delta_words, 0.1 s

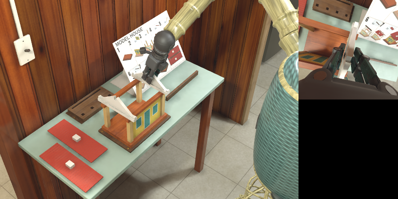R 5 1079 1365, -25 94 21, 64 0 77, 28. Camera 1302, 0 67 75, 100 0 0

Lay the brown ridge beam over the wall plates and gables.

R up 6
